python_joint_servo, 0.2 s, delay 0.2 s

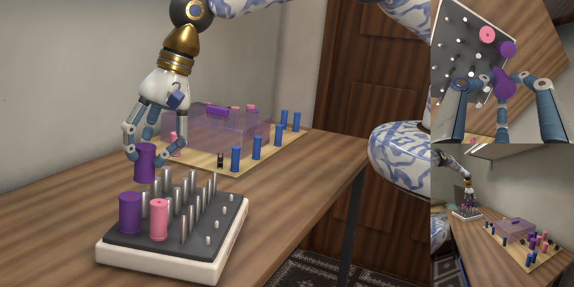R joints -57 59 -18 52 22 54 26, 508 533 161, 16 25 -95, 96 20 22, 33, tips 0 -24 147, 21 12 146, -22 12 146. Torso joints 543. Base. Camera 36 1164 445, 45 -84 -31, -87 -49 6
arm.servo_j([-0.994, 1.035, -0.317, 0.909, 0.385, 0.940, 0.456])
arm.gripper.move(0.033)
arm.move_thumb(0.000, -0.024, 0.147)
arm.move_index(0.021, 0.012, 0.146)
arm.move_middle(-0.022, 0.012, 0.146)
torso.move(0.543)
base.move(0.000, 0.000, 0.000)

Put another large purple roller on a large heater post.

arm.servo_j([-0.997, 1.050, -0.313, 0.912, 0.387, 0.920, 0.457])
arm.gripper.move(0.018)
arm.move_thumb(0.000, -0.015, 0.143)
arm.move_index(0.011, 0.006, 0.142)
arm.move_middle(-0.012, 0.006, 0.142)
